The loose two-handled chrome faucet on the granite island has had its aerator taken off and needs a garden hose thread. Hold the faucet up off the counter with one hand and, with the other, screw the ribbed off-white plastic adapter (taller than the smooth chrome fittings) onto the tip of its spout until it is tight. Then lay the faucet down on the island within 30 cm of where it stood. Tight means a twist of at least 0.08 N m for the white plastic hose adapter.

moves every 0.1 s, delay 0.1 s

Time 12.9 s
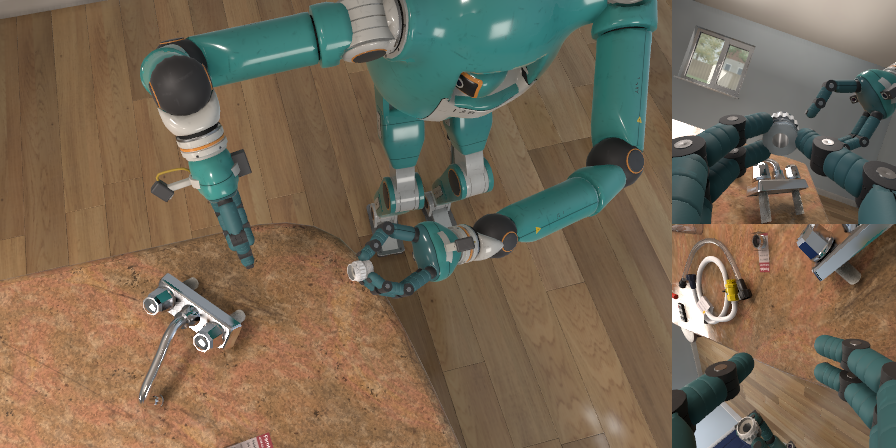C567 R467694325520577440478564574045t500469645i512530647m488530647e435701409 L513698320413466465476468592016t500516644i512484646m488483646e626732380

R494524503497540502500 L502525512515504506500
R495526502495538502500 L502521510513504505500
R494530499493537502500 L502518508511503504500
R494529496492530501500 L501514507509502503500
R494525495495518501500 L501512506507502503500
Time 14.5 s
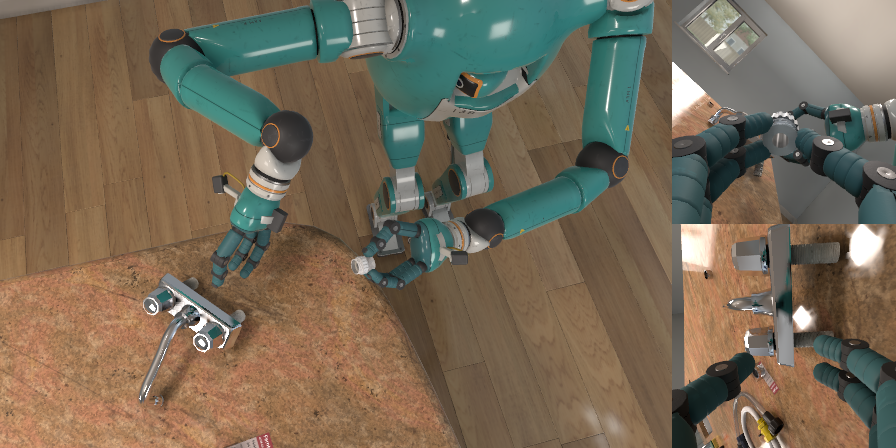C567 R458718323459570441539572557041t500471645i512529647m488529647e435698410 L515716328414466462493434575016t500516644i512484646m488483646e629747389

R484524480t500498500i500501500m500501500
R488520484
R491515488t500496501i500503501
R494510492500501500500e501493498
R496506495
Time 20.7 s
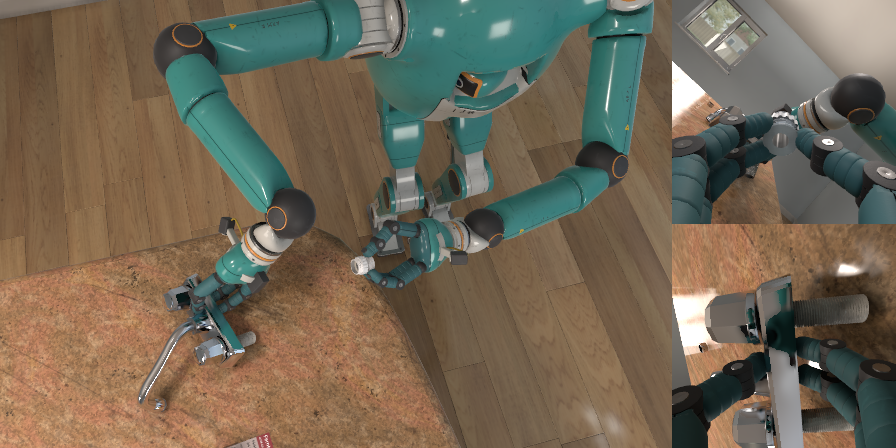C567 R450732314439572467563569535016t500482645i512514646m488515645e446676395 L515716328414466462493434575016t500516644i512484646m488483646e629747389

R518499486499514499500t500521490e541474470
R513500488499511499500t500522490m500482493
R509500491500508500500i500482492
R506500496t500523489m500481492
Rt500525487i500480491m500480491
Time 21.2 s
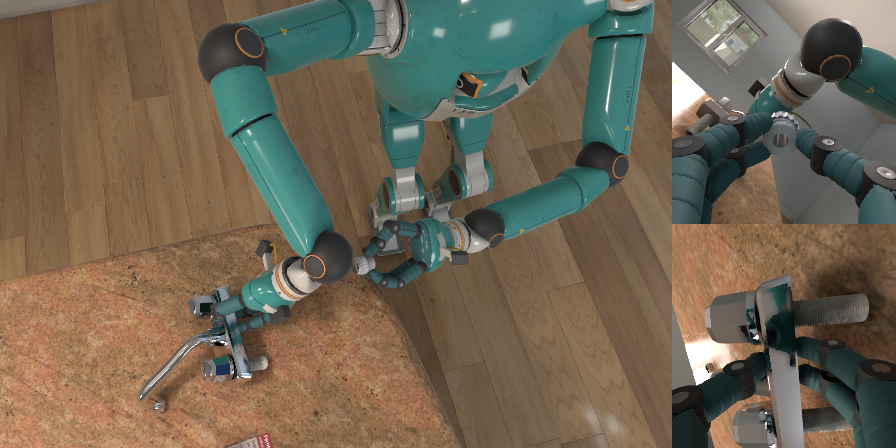C567 R458731308433572483570569519016t500482645i512514646m488515646e466662381 L515716328414466462493434575016t500516644i512484646m488483646e629747389

R500500500t500527486i500479490m500479490
Rm500478490
Rt500521490i500483493m500483493
R501500500t500507497i500494498m500494498
Rt500499500i500501500m500501500
Rt500498500i500502500m500502500
Rt500498500i500504500m500504500
Rt500497500i500504500m500504500
R501499501t500487500i500514500m500513500 Lt500490497
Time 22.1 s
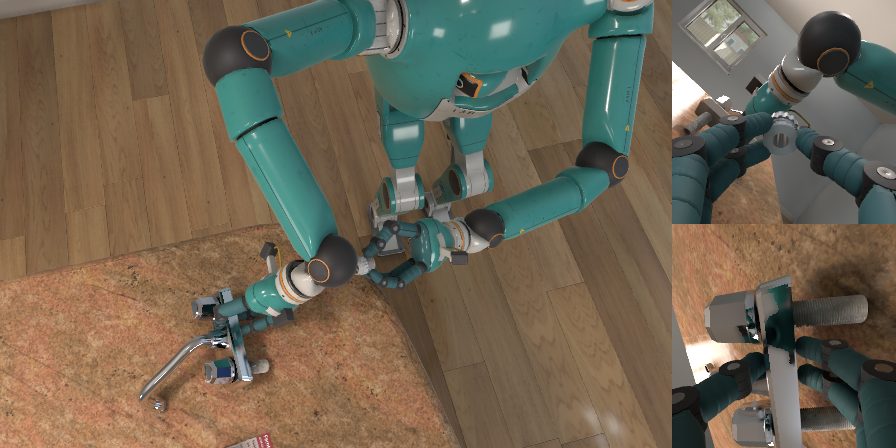C567 R459731308433572483570569518021t500478645i512516646m488517646e467662380 L515716328414466462493434575016t500516644i512484646m488483646e629747389

R503495501t500479500i500522501m500521501
R506489502t500479500i500523500m500523500
R509480504t500487500i500517500m500516500
R509472507499500497500m500509500
R501470508495499488500
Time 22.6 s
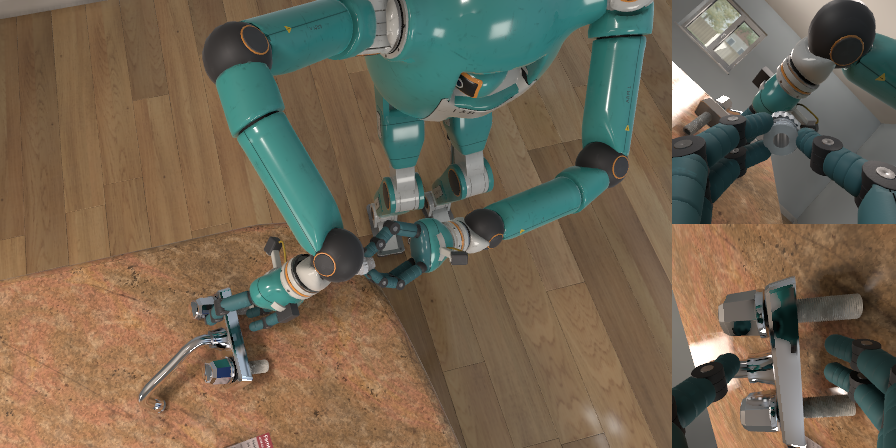C567 R461726309433572483570569518066t500457645i512540647m488540646e467661381 L515716328414466462493434575016t500517645i512484646m488484646e629747389

R491472508492498480500
R485478507492498476500
R483483505492498474500
R481488504493498474500
R480491504493498475500
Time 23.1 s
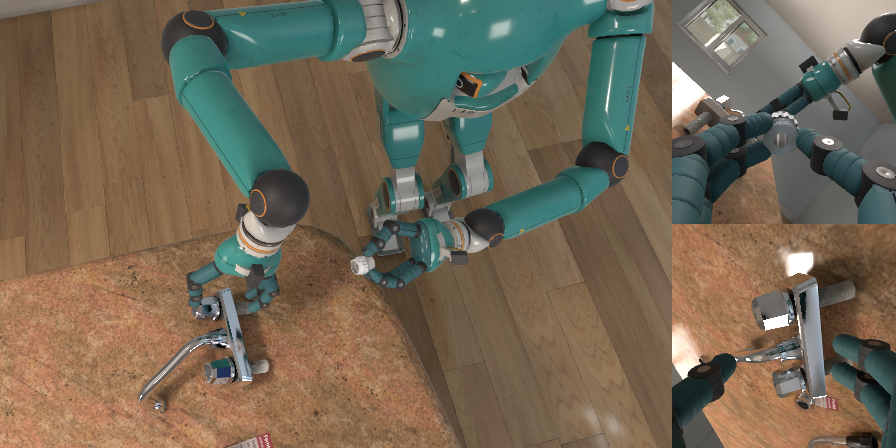C567 R458713312464589471590541514071t500455645i512544647m488544647e447673395 L515716328414466462493434575016t500517645i512484646m488484646e629747389

R480493503494499475500e484537512
R480495503495499474500e490527508
R480497502496498474500
R479499501497498474500
R480501500497498474500
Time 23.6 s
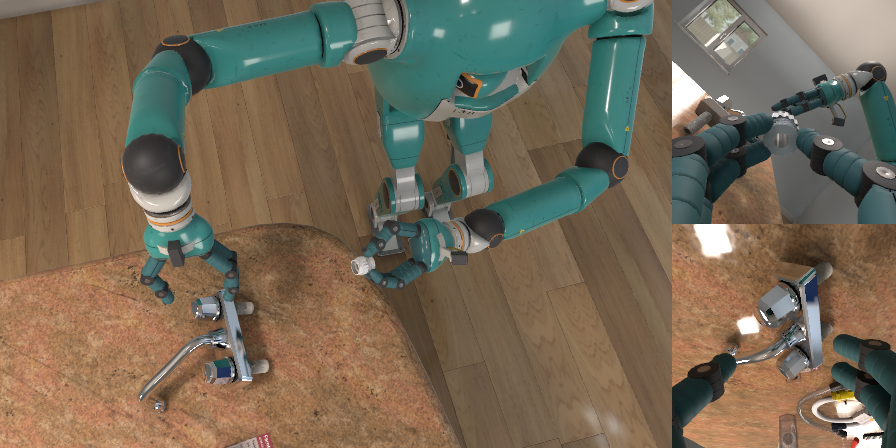C567 R448710314512591461599494515071t500455645i512544647m488544647e439693401 L515716328414466462493434575016t500517645i512484646m488484646e629748389

R481504500498498474500
R482507500500498474500
R483509499500498474500e506504486
R487511498500498479500 Le501498499
R492513497501498483500
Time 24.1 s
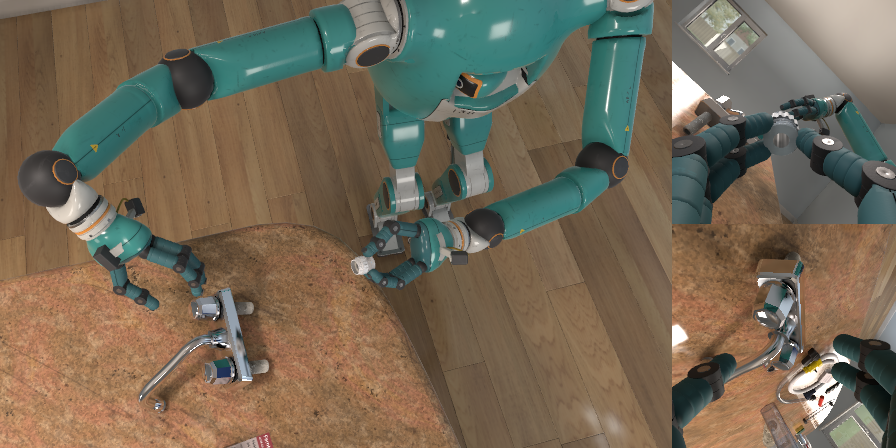C567 R439712313556573460583447519071t500455645i512544647m488544647e440697398 L515716328414466462493434575016t500517645i512484646m488484646e629748389

R494512498501498485500
R497515497500498488500
R501516496500499493500
R503513497
hold
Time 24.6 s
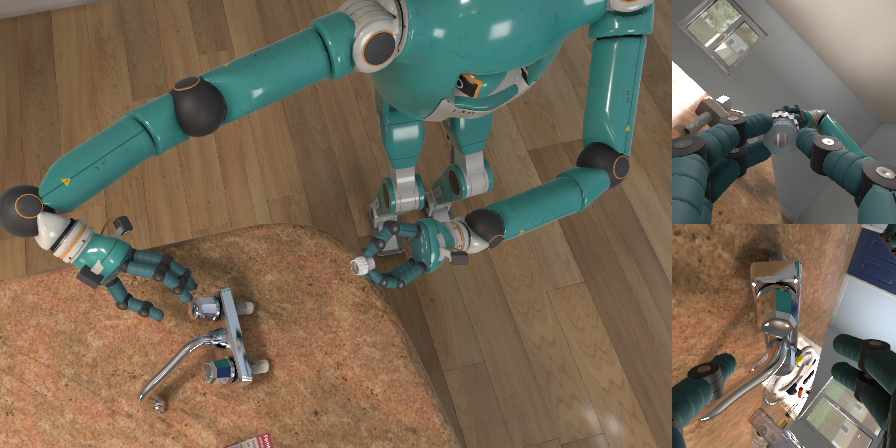C567 R438720312574556463566428521071t500455645i512544647m488544647e444700387 L515716328414466462493434575016t500517645i512484646m488484646e629747389

R500501500500500500500
hold
hold
R501501499t500501500i500499500m500499500
R509507496500501500500t500503500i500498500m500498500
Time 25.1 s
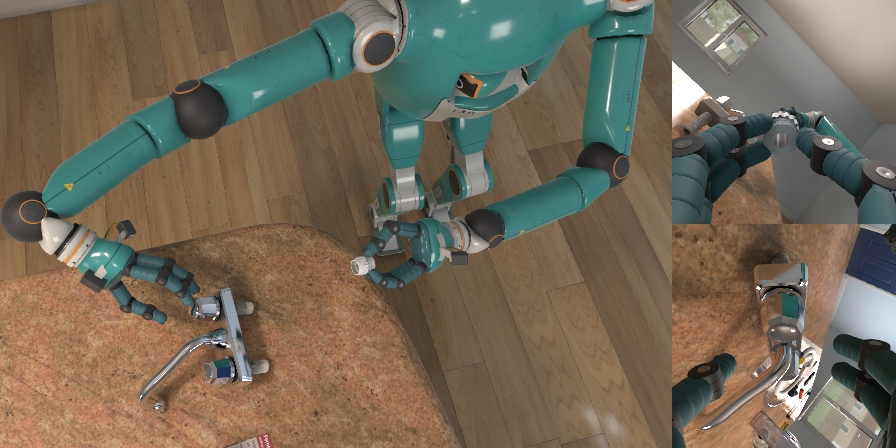C567 R438721311574556463565427521071t500455645i512544647m488544647e444701387 L515716328414466462493434575016t500517645i512484646m488484646e629747389

R519514493500502500500t500510500i500492500m500493500e488512521
R525520491t500504500i500497500m500497500e490515520
R528521488500501500500t500499500i500499500m500499500
R524518488i500502500m500502500
R518514490i500502500
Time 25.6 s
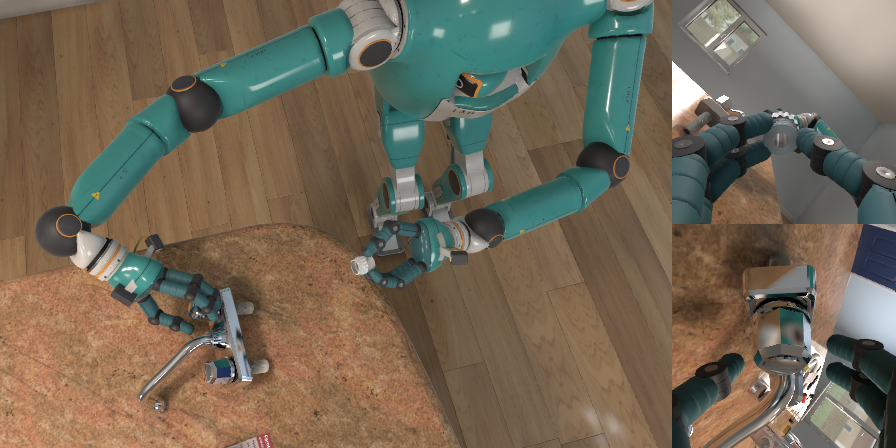C567 R448729307573557462566428519062t500461645i512540647m488540647e441708394 L515716328414466462493434575016t500517645i512484646m488484646e629747389

R512510493
R508507496
R504503498
R501501499
hold
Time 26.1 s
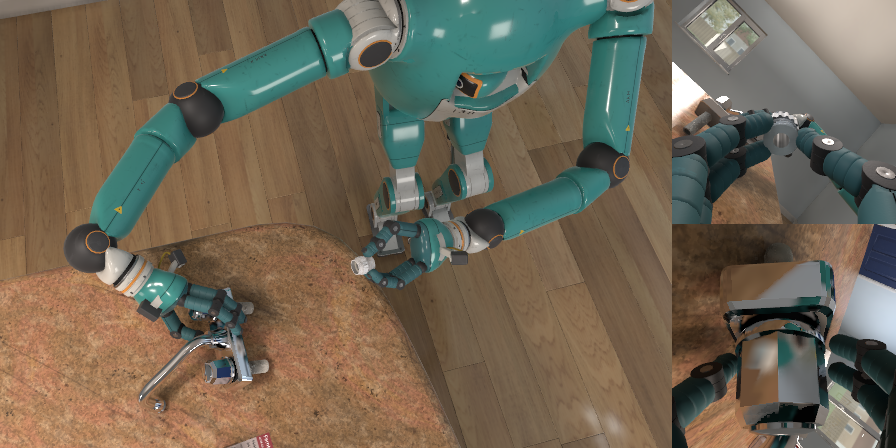C567 R455734304573557462566428519066t500458645i512541647m488541647e441711394 L515716328414466462493434575016t500517645i512484646m488484646e629747389

R500500500
Rt500504500i500496500m500496500 Lt500489495i500509497m500507498
R502501499t500505500i500495500m500495500
R503502498t500505500i500495500
Rt500505500i500495500m500495500
Rt500505500i500495500m500495500
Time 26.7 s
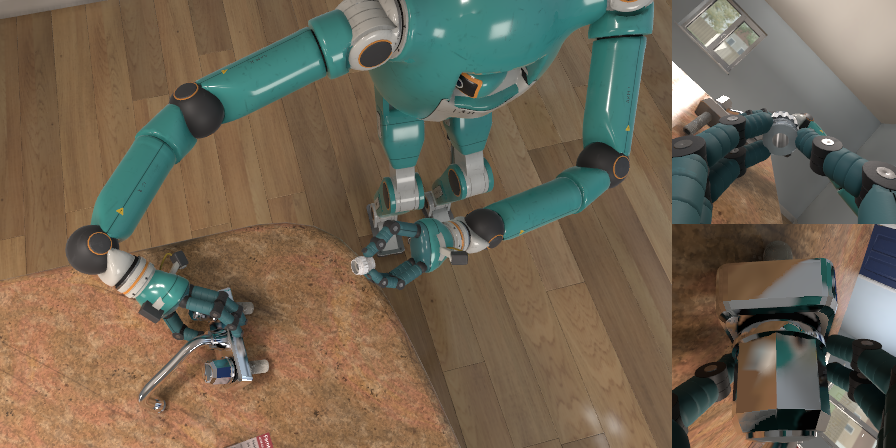C567 R456735304573557462566428519059t500462645i512537647m488537647e441712394 L515716328414466462493434575016t500516645i512484646m488483646e629747389

Rt500505500i500495500m500495500
Rt500505500i500495500m500495500
Rt500505500i500495500m500495500
Rt500499500i500499500m500495500
Rt500501500m500499500
Rt500514497i500490498m500490498
Rt500527491i500480495m500482495
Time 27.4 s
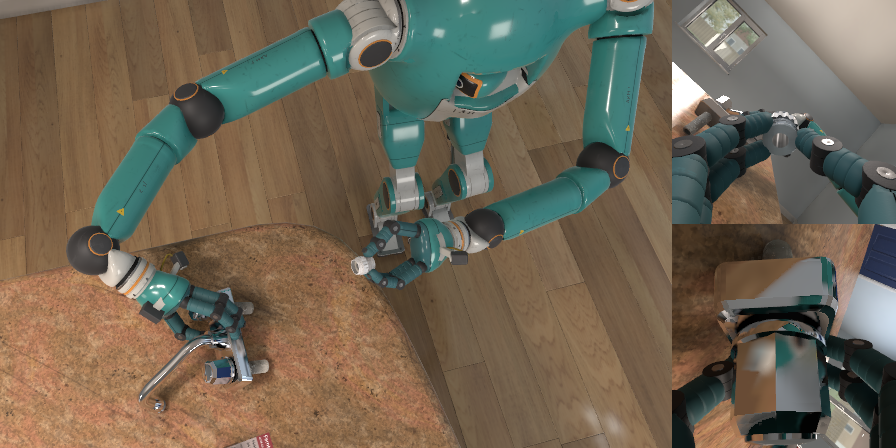C567 R456735304573556462566428519047t500467646i512532647m488530647e441712394 L515716328414466462493434575016t500516645i512484646m488483646e629747389

Rt500535486i500473492m500474492
R500496500t500533486m500474491
R500492500t500533486i500472491m500473491
R501486500i500473491
R501483501
R501483501
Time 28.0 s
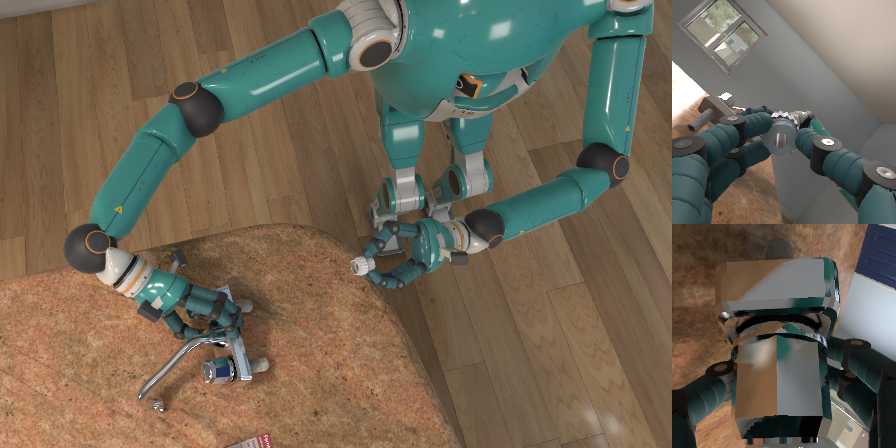C567 R456732303573557462566427519044t500469645i512530646m488529647e441710394 L515716328414466462493434575016t500516645i512484646m488483646e629747389

R500484502
R500490501
hold
R500498500
hold
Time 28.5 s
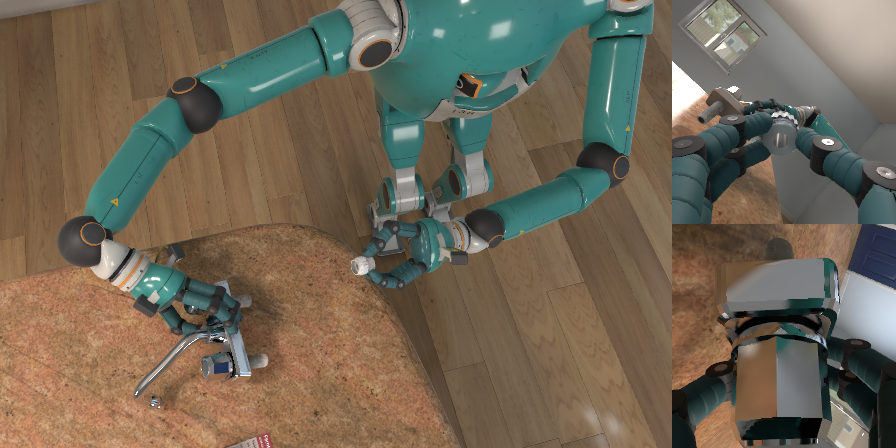C567 R456727304573556462566427519044t500469645i512530646m488529647e441707394 L515716328414466462493434575016t500516645i512484646m488483646e629747389

hold
hold
R501490501
R502479502
R504466505
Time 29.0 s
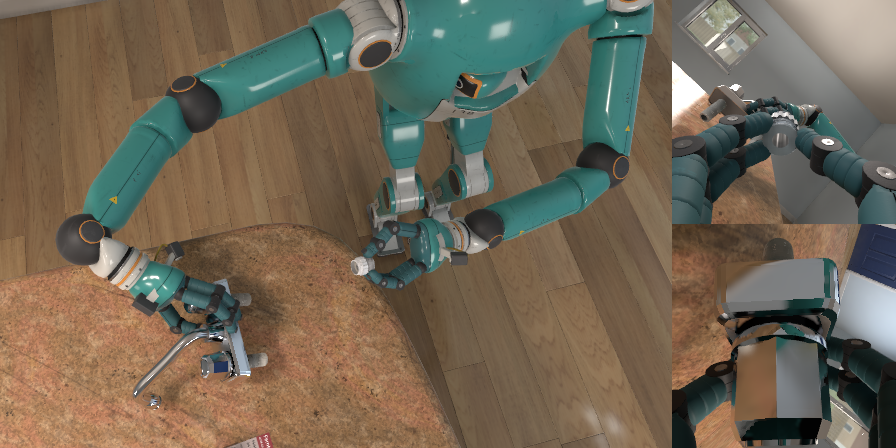C567 R456724304573556462566427519044t500469645i512530646m488529647e441707394 L515716328414466462493434575016t500516645i512484646m488483646e629747389

R507458508500499498500
R510453511501498495500
R512453514502496492500e502485496
R515455517503494489500e503489494
R519458519505494487500e502493496
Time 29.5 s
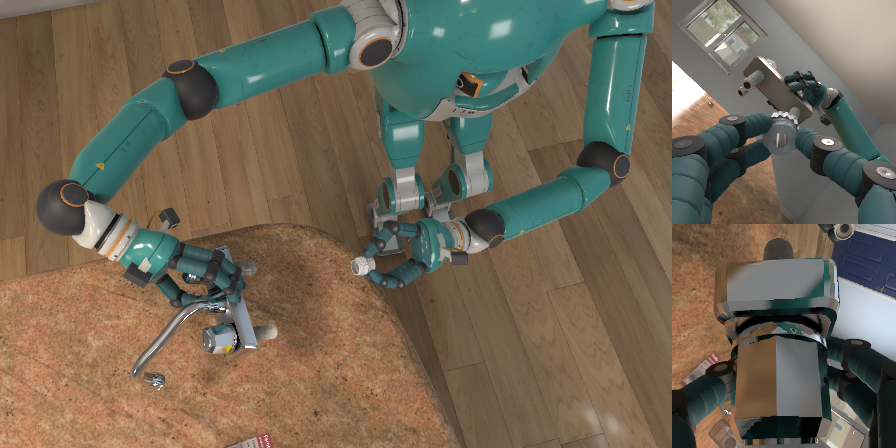C567 R461700309580550466558421520044t500469645i512530646m488529647e441697394 L515716328414466462493434575016t500516645i512484646m488483646e629747389

R522464523506493485500 L500500499502500501500
R526463526506491483500 L499495498504501502500
R529472527508491482500 L498498498506502503500
R531476528509491482500 L497497498507503504500
R533481530509490482500 L497496498508504504500e499491495
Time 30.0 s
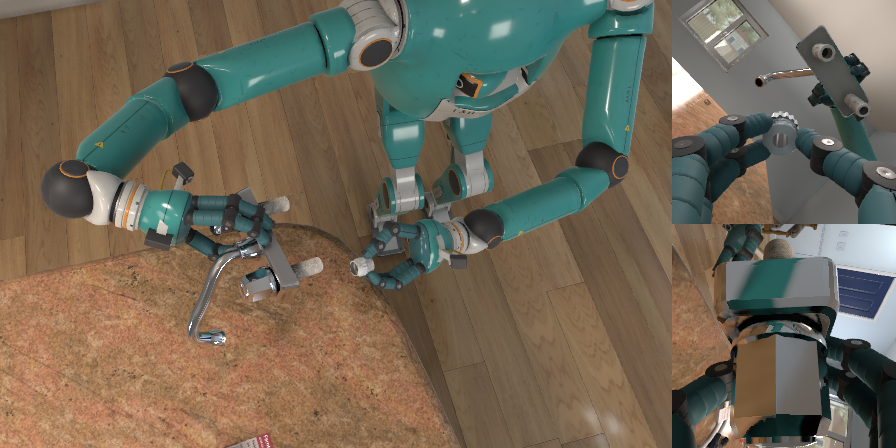C567 R475681323595526484528405514044t500469645i512530646m488529646e441699394 L514715327415465461497429570016t500516645i512484646m488483646e628746388

R535485530509490483500 L498496498508504504500e500491494
R535490527509492485500 L498496497508503504500e499493496
R532494524509493487500 L498497497508502504500e498495497
R525496518506495491500 L498496498506502503500t500490496m500509497
R518499511503497495500 L499498498505502502500
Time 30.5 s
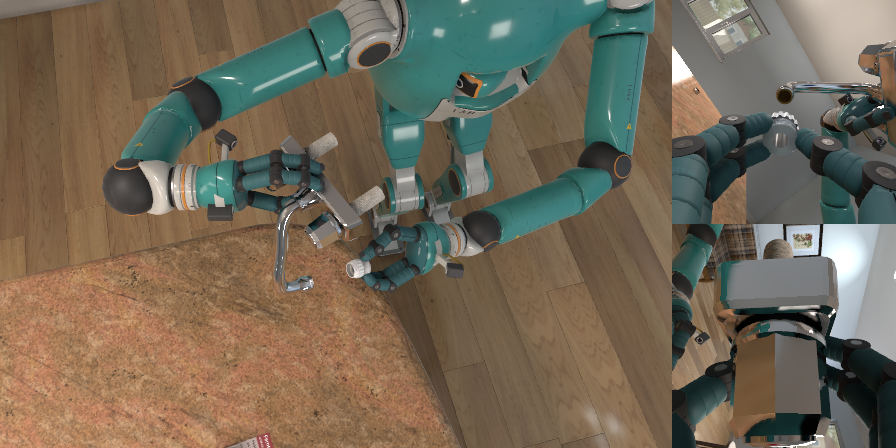C567 R493674338600500501500400499044t500469645i512530646m488529646e439714399 L513713326415464461507420559016t500516645i512484646m488483646e627742386

R509499506501498497500
L500500500
R500500500
hold
L499499500
L497495500
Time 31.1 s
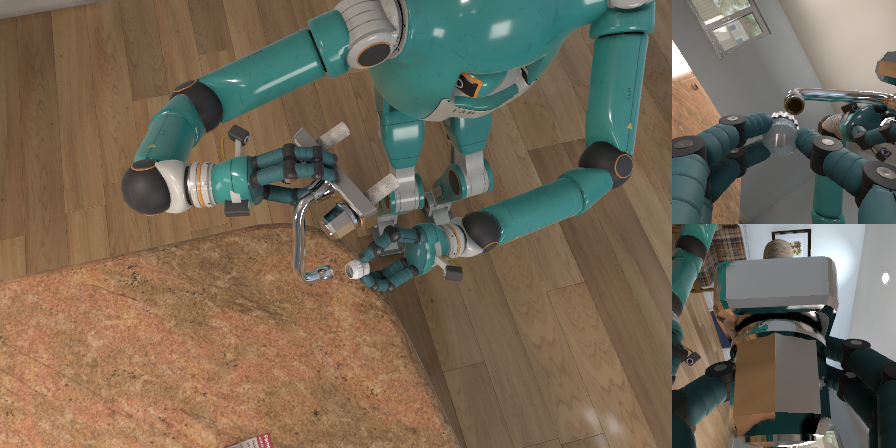C567 R497674340600496504496400497044t500469645i512530646m488529646e439718400 L513713326415464461509418556016t500516645i512484646m488483646e627741385

L494490499
L491488498e493491495
L491489498501500499500e492491496
L493492498e493494498
L494494498e493495499
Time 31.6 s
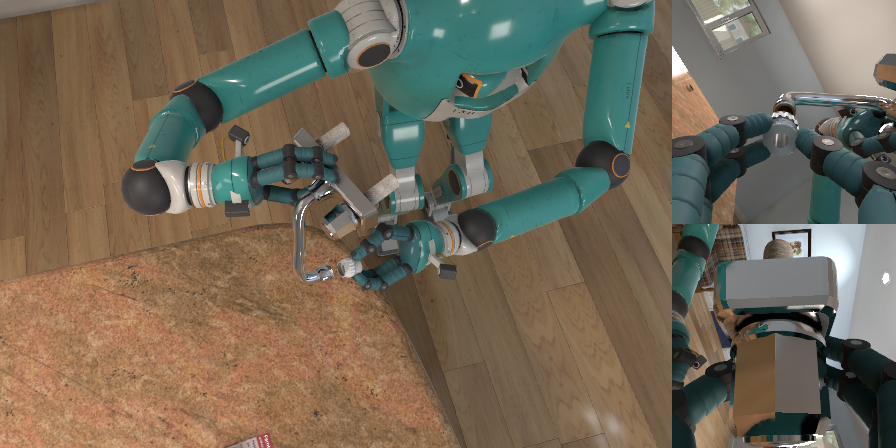C567 R497674340600496504496400497044t500469645i512530646m488529646e440718400 L509708325415465461508417556016t500516645i512484646m488483646e624738384

L496499499e496499499
Le499500500
hold
hold
L499500499
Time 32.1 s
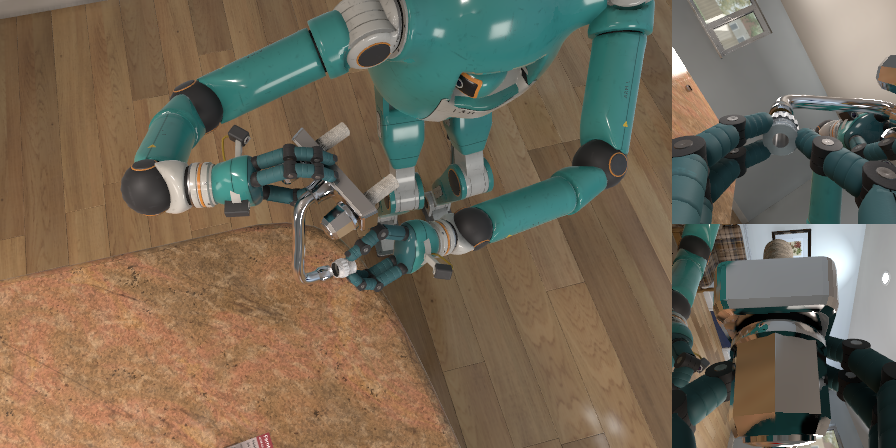C567 R497674340600496504496400497044t500469645i512530646m488529646e440718400 L507707324415465461508417556016t500516645i512484646m488483646e622737383

L497499498
L496498498
L496497498
L496498498
L496498498
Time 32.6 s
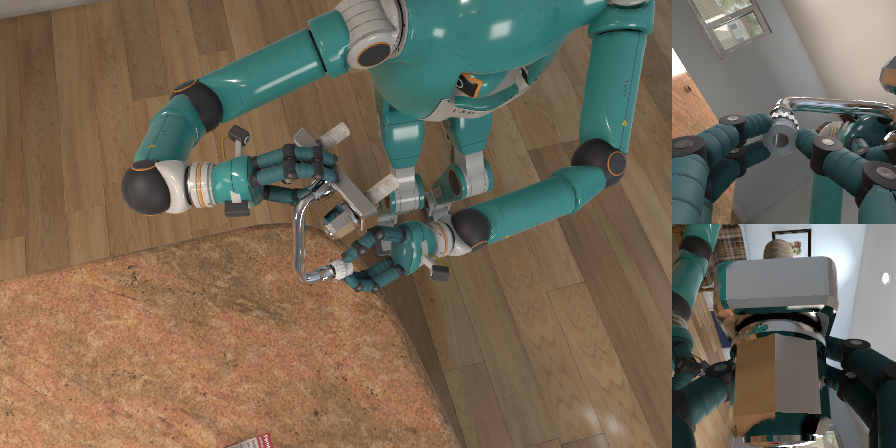C567 R497674340600496504496400497044t500469645i512530646m488529646e440718400 L506706323415466461508417556016t500516645i512484646m488483646e621735383

L496498499
L497498499496498498500
L498499500479491490500
L499500501460483482500
L500500501452480478500
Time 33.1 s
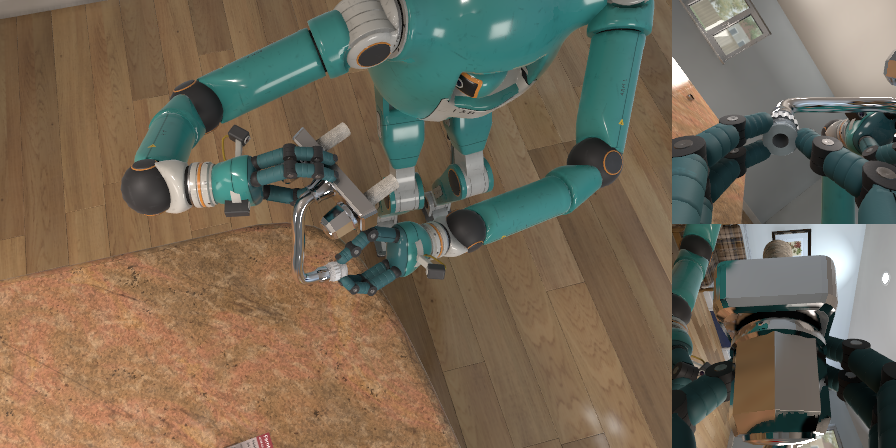C567 R497674340600496504496400497044t500469645i512530646m488529646e440718400 L504705322415466461499425567016t500516645i512484646m488483646e618735383

L500500501451479477500
L500500501450479477500
L499500501450479477500
L499500500450479477500
L499500501450479476500
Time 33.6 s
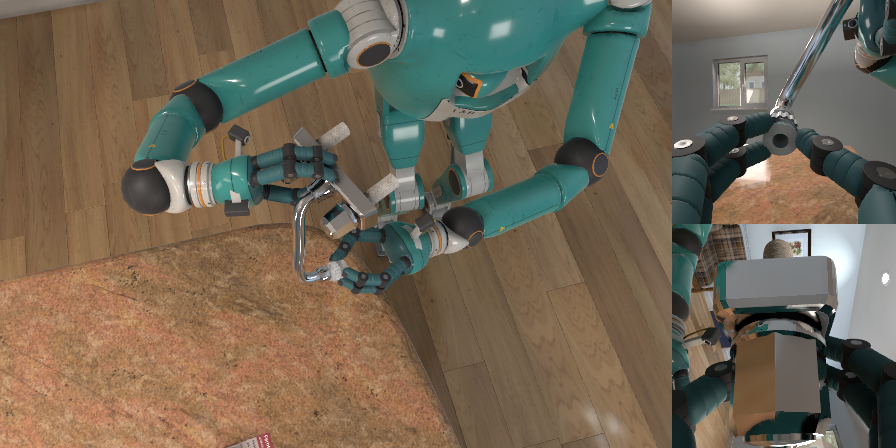C567 R497674340600496504496400497044t500469645i512530646m488529646e440718400 L504706322416466458451516586016t500516645i512484646m488483646e615741387

L500500501450479476500
L500500500450479477500
L499499500450480477500
L499499501451480477500
L500499501450479477500
